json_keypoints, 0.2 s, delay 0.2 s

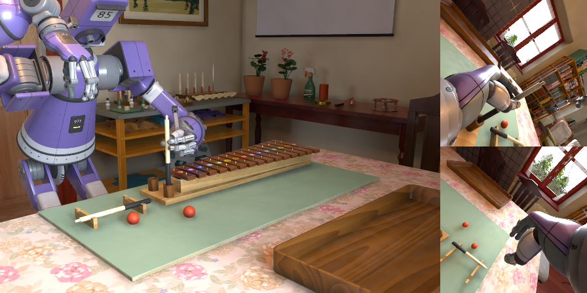R 562 -232 333, 0 0 -100, 99 15 0, 43, tips 15 18 125, 24 76 126, 6 77 126, -10 41 66. L 547 23 176, 26 -97 0, -97 -26 2, 7, tips 15 -34 125, 23 -55 126, 6 -56 125, -10 -43 56. Base. Camera 1508 -682 448, -71 66 -23, 68 73 0
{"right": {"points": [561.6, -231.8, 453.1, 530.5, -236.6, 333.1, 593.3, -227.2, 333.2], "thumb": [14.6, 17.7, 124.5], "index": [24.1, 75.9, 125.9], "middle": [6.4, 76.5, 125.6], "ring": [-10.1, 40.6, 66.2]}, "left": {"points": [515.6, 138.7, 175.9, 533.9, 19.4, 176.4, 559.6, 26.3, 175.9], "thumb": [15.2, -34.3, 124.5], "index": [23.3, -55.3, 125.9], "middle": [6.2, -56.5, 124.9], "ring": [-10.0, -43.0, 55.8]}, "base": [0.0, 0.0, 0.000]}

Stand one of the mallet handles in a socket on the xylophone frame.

{"right": {"thumb": [14.8, 17.6, 124.5], "index": [24.0, 75.9, 125.8], "middle": [6.3, 76.6, 125.5], "ring": [-10.1, 40.6, 65.8]}, "left": {"points": [515.8, 138.8, 165.6, 537.2, 20.4, 166.1, 556.5, 25.5, 165.7], "thumb": [18.1, -49.5, 119.5], "index": [22.3, -46.3, 122.9], "middle": [5.4, -50.3, 122.4], "ring": [-9.9, -43.0, 55.7]}}
